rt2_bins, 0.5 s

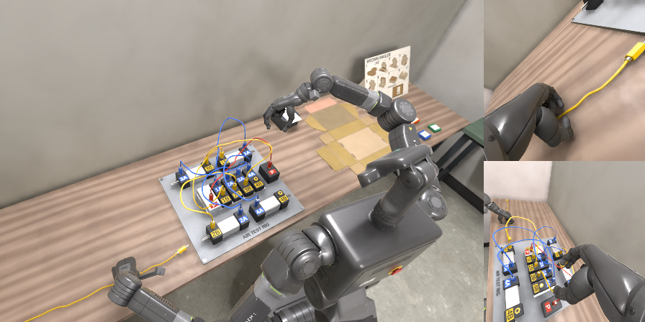R 479 59 1150, -25 18 -95, 57 82 1, 45, tips 15 17 124, 24 76 125, 6 77 125, -10 40 66, -21 39 59. L 250 661 796, -1 0 -100, -100 -8 1, 9, tips 17 -29 106, 18 -64 107, 6 -44 74, -10 -40 66, -21 -39 60. Base. Camera -169 534 1863, 57 -31 -76, -37 -92 10

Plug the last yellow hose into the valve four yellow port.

0 129 128 128 128 128 128 135 128 128 128 128 128 128 128 128 128 128 128 128 128 128 128 128 128 128 128 128 128 248 128 124 128 129 133 128 128 128 128 128 128 128 128 128 128 128 128 128
